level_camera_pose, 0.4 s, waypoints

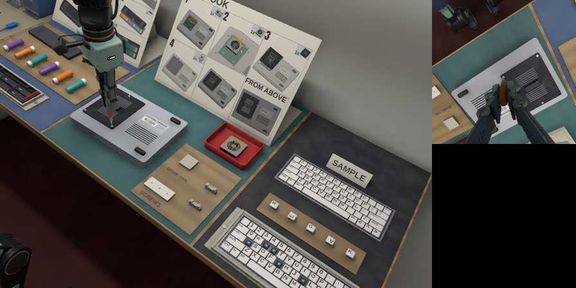R -203 624 704, 1 100 0, -61 0 79, 11. Base. Camera 739, 7 73 68, 100 -9 0
R449656426501600500439500579011 B500500500

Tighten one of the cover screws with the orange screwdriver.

R449658426501600499467502594006
